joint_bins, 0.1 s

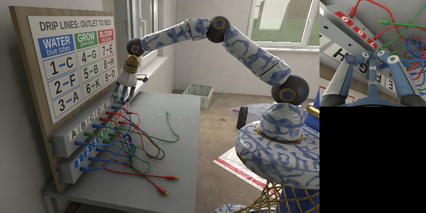R joints 48 50 38 67 -34 54 -91, 644 -298 177, 29 -11 -95, 15 99 -7, 1, tips 0 -9 146, 7 4 147, -8 4 146. Torso joints 513. Base. Camera 632 582 529, -17 -90 -40, -98 18 0

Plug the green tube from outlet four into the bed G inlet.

129 126 128 132 128 126 129 2 128 125 128 132 130 128 125 130 129 128 128 128 128
